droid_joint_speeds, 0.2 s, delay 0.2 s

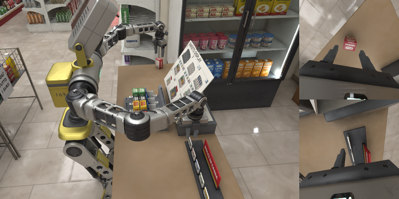R joints 97 43 -101 79 -84 85 -55, 526 -262 97, 0 0 -100, 100 0 0, 24. L joints 101 63 -103 52 -84 91 21, 477 558 120, 0 0 -100, 54 -84 -1, 66. Torso joints 407. Base. Camera 276 -941 844, 7 79 -61, 100 -9 -1

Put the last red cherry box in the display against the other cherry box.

[0.00, 0.00, 0.00, 0.00, 0.00, 0.00, 0.00, 0.78, -0.11, -0.03, -0.37, 0.01, 0.26, -0.40, -0.01, 0.40, 0.002, 0.000, 0.000, 0.00]
